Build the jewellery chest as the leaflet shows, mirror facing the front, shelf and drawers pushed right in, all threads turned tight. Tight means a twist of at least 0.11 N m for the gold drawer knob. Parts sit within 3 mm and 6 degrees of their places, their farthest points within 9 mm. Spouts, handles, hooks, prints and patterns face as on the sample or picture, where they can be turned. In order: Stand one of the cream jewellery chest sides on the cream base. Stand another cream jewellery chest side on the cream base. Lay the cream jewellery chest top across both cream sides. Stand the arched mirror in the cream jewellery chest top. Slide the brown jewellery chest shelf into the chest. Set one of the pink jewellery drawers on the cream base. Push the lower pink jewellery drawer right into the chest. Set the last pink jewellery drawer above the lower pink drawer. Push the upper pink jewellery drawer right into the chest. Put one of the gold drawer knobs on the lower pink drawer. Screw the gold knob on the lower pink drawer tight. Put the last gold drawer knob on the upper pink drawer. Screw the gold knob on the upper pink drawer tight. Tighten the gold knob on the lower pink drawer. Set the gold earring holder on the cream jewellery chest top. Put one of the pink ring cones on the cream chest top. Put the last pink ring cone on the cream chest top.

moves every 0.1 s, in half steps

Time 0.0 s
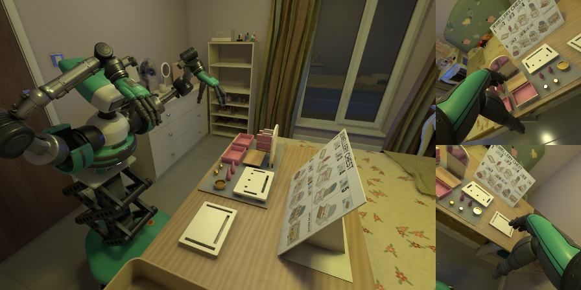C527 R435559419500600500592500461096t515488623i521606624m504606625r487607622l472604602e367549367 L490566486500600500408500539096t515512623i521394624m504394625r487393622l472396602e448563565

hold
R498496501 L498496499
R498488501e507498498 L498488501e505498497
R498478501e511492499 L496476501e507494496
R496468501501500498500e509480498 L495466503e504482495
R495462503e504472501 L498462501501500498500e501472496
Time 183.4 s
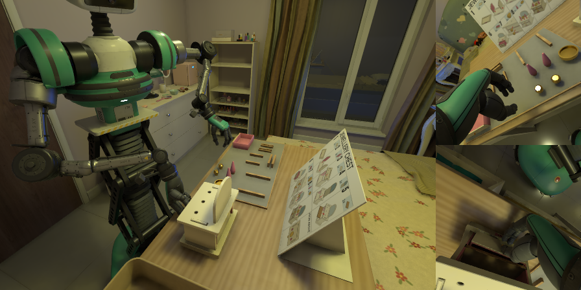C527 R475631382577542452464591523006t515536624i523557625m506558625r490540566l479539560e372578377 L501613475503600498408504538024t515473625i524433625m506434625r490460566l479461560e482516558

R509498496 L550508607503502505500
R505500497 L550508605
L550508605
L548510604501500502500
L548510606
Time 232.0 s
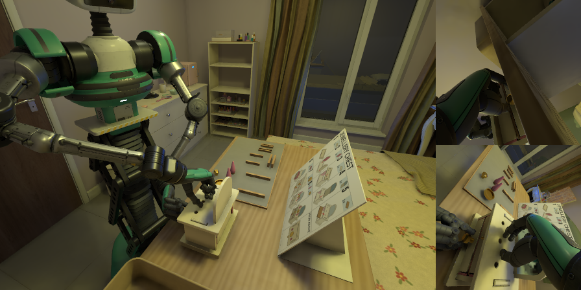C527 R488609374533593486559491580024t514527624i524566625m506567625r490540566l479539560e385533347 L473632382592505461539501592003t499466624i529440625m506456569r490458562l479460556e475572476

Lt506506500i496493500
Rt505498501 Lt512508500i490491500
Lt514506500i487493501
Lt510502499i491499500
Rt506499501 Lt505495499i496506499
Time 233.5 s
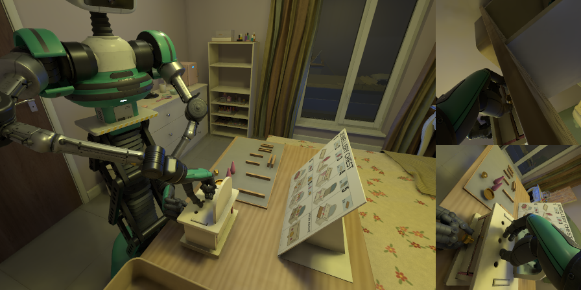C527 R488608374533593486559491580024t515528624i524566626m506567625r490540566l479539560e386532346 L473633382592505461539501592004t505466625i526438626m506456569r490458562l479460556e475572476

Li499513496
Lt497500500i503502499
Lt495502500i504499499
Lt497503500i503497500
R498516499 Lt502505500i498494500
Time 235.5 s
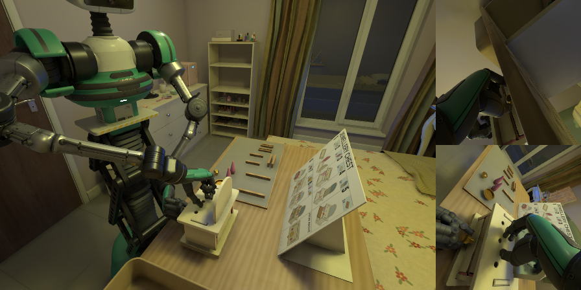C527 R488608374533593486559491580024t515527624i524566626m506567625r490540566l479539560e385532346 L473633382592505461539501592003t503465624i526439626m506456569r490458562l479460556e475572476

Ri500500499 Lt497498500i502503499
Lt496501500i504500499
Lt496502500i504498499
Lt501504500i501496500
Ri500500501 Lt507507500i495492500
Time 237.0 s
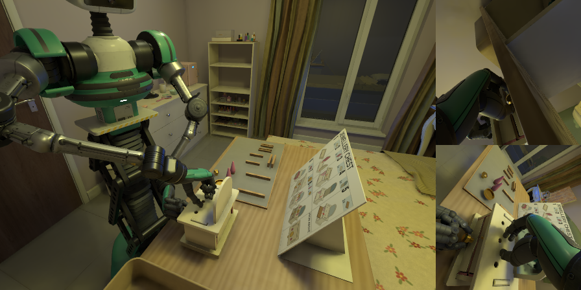C527 R488609374533593486559491580024t515527624i524566625m506567625r490540566l479539560e385532346 L473633382592505461539501592009t512470624i518436626m506456569r490458562l479460556e475572476

Lt497487498i504512497
Ri500500501 Lt497486498i504513497
Lt498486498i502513497
Lt500486498i501514497
Lt497497500i503504500
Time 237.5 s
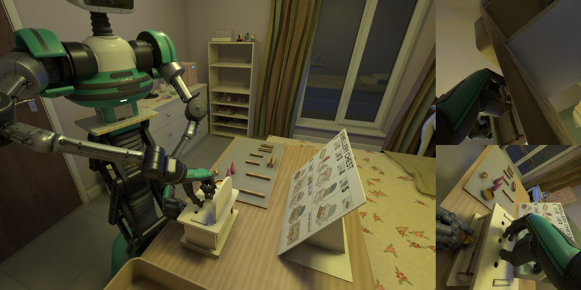C527 R488609374533593486559491580024t515527624i524566626m506567625r490540566l479539560e385532346 L473633382592505461539501592002t503465625i527440626m506456569r490458562l479460556e475572476

Lt496500500i503501499
Rt504497501 Lt496502500i504498499
Lt499503499i502497499
Lt504506500i497493500
Ri500500499 Lt511508500i491491501
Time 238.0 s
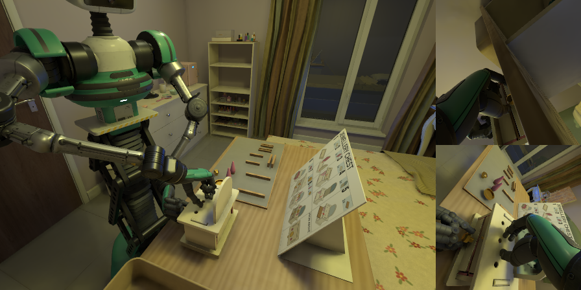C527 R488609374533593486559491580024t515527624i524566626m506567625r490540566l479539560e385532346 L473632382592505461539501592009t502470624i527436625m506456569r490458562l479460556e475572476

Lt514507500i487492501
Lt511502500i489498500
Lt506496499i495505499
Ri500500501 Lt502490498i499511498
Lt501487498i501513498
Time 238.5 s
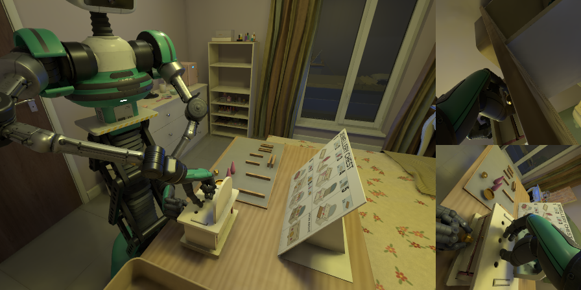C527 R488609374533593486559491580024t515528624i524566625m506567625r490540566l479539560e385532346 L473633382592505461539501592011t515471624i515435625m506456569r490458562l479460556e475572476

Lt499489498i502511498
Lt498489498i503511497
Lt497489497
Lt497488497i504512496
Lt497487498i505512497
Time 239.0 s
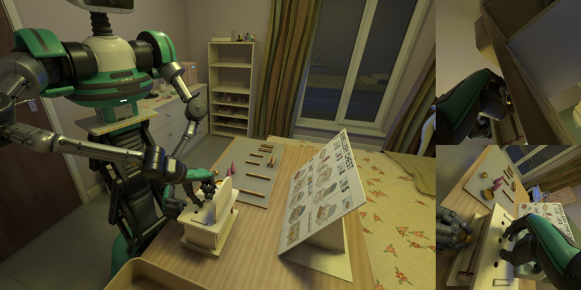C527 R488609374533593486559491580024t515527624i524566626m506567625r490540566l479539560e385532346 L473633382592505461539501592009t510470624i519436626m506456569r490458562l479460556e475572476

Lt497486498i504513497
Ri500501499 Li503513497
Lt500486498i501513497
Li500513496
Lt497499500i502502499
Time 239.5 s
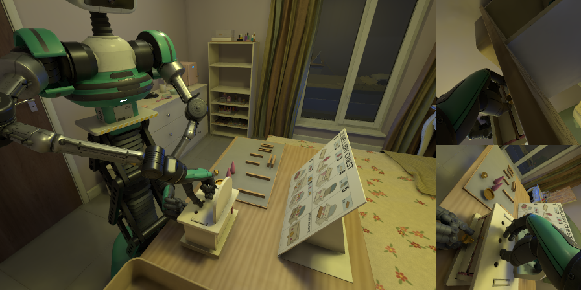C527 R488609374533593486559491580024t515528624i524567625m506567625r490540566l479539560e385532346 L473633382592505461539501592002t503465624i527440626m506456569r490458562l479460556e475572476

Ri500500501 Lt496502500i504499500
Lt496503500i503498500
Lt501505500i499495500
Ri500499500 Lt508507500i493492500
Rt504496501 Lt514507500i489491500
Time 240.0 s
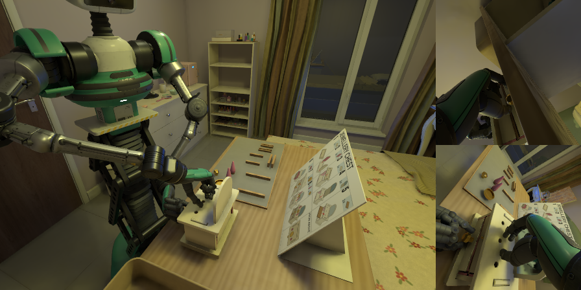C527 R488609374533593486559491580024t515528624i524567626m506567625r490540566l479539560e385532346 L473633382592505461539501592009t502470625i527436625m506456569r490458562l479460556e475572476

Lt513505500i488495500
Lt508499499i493501499
Lt504492499i498508499
Lt502488498i501513498
Lt499489498i501512498
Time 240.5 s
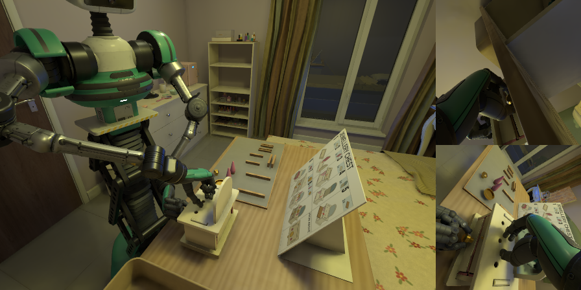C527 R488609374533593486559491580024t515527624i524566626m506567625r490540566l479539560e385532346 L473633382592505461539501592010t515471624i516435625m506456569r490458562l479460556e475572476

Lt498489498
Li503511497
Lt497488497i504511497
Ri500499499 Lt497488497i505512497
Lt496487497i504512497
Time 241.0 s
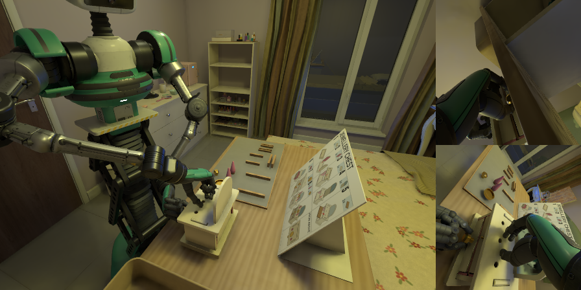C527 R488609374533593486559491580024t515527624i523566625m506567625r490540566l479539560e385532346 L473633382592505461539501592008t510469624i521436626m506456569r490458562l479460556e475572476

Lt497486498i503513497
Ri500501501 Lt499486498i502513497
Lt501486498i501513496
Lt497497500i503503499
Lt496501500i503500500
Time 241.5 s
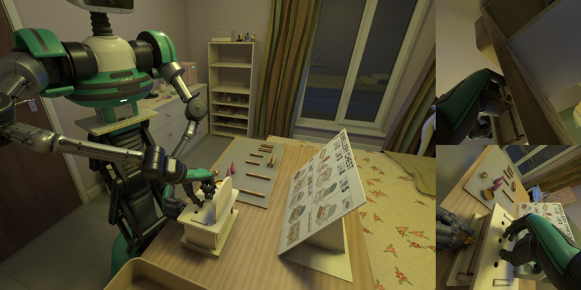C527 R488609374533593486559491580024t515527624i523566626m506567625r490540566l479539560e385532346 L473632382592505461539501592002t502465625i528440626m506456569r490458562l479460556e475572476

Lt496502500i504498500
Rt504497501 Lt499503500i501496500
Lt505506500i496493500
Lt512508500i490491500
Ri500500499 Lt514507500i487493500
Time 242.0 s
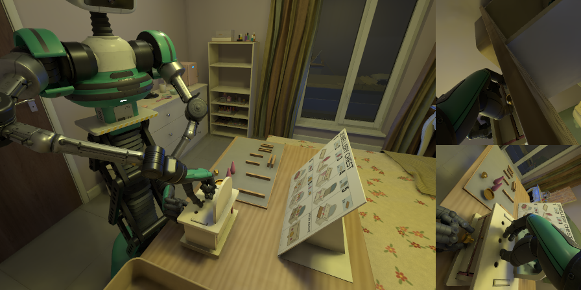C527 R488609374533593486559491580024t515527624i523566626m506567625r490540566l479539560e385532346 L473633382592505461539501592013t508472625i522433625m506456569r490458562l479460556e475572476

Lt510502500i490499500
Lt505495499i496506499
Lt502488498i500511498
Ri500500501 Lt501487498i501512498
Lt499489498i502511498
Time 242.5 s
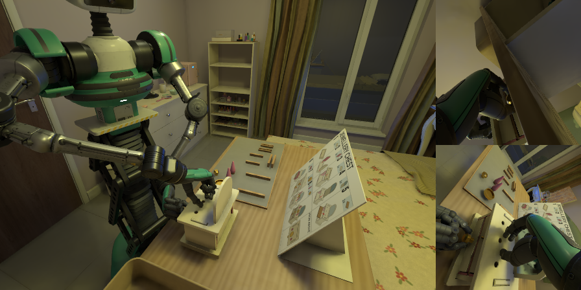C527 R488609374533593486559491580024t515528624i524566625m506567625r490540566l479539560e385532346 L473633382592505461539501592010t515470625i515435625m506456569r490458562l479460556e475572476

Lt498489497i503512497
Lt497489497i504512497
Lt496488497i504512497
Li504513497
Lt497487498i503513497
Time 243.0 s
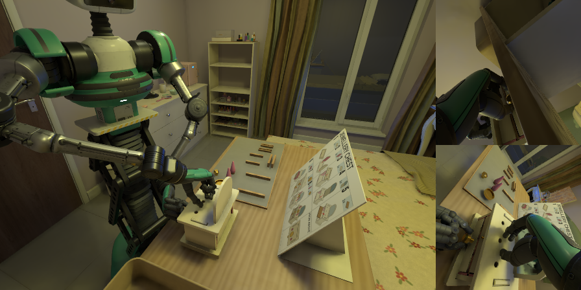C527 R488609374533593486559491580024t515528624i523566626m506567625r490540566l479539560e385532346 L473633382592505461539501592008t509469624i521436626m506456569r490458562l479460556e475572476

Lt498486498i502513497
Lt500486498i501513496
Rt504496501 Lt502487498i500513496
Ri501501499 Lt497499500i504502499
Lt495502500i504499500
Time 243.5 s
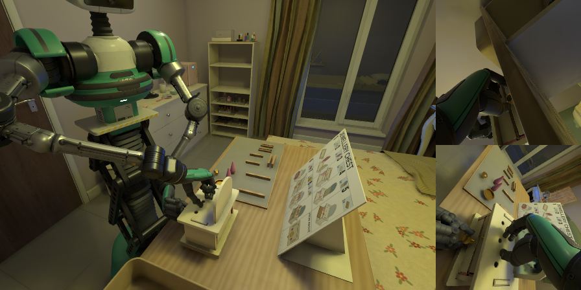C527 R488609374533593486559491580024t515528624i524566625m506567625r490540566l479539560e385532346 L473632382592505461539501592002t502465624i528440626m506456569r490458562l479460556e475572476

Lt497503500i503497500
Lt502506500i498494500
Ri499499501 L502506501t509508500i492491500
Lt514507500i488492500
Lt513503500i489497500
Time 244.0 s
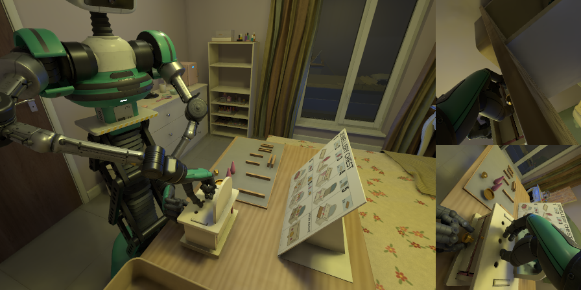C527 R488609374533593486559491580024t514527624i524566626m506567625r490540566l479539560e386532346 L473633382592505461539501592015t510473625i519432625m506456569r490458562l479460556e475572476

Lt508497499i494503499
Lt503491499i498509499
Rt504497501 Lt501488498i500513498
Lt498489498i501512498
Li503511497
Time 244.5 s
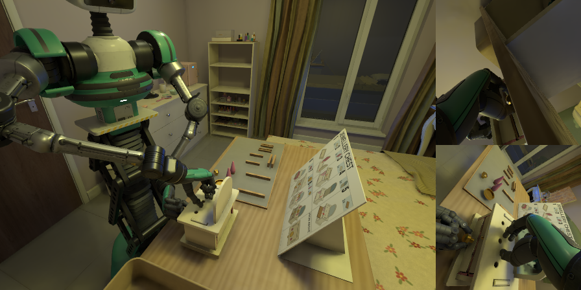C527 R488609374533593486559491580024t514527624i523566626m506567625r490540566l479539560e385532346 L473633382592505461539501592010t514470625i515436626m506456569r490458562l479460556e475572476

Lt498489497
Ri501500499 Lt497488497i504511497
Lt496487497i504512497
Lt496486498i504512497
Lt498486498i504513497
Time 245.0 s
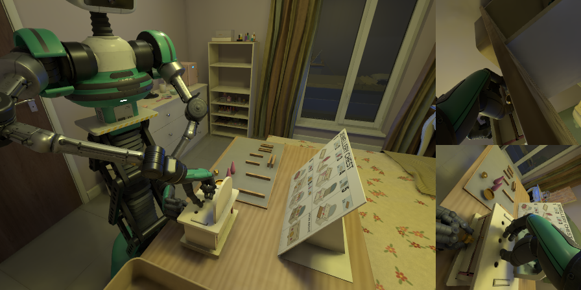C527 R488609374533593486559491580024t514528624i524566625m506567625r490540566l479539560e385532346 L473633382592505461539501592007t507468625i523437626m506456569r490458562l479460556e475572476

Ri499500501 Lt499486498i502513497
Lt501487498i500513497
Lt497498500i503503500
Lt496501500i504500499
Lt496502500i504498499
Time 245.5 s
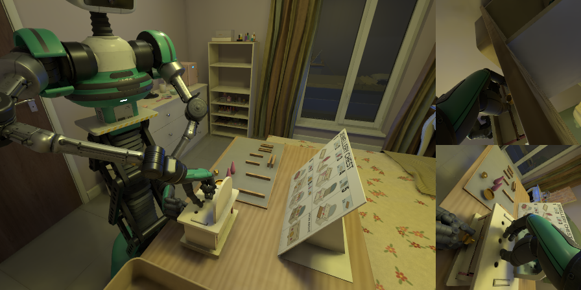C527 R488609374533593486559491580024t514528624i523566626m506567625r490540566l479539560e385532346 L473632382592505461539501592003t501466625i528440626m506456569r490458562l479460556e475572476

Lt500504500i500496500
Lt507507500i495492500
Rt505497501 Lt513508500i489491501
Ri501501499 Lt514506500i488494500
Lt509500499i492500499
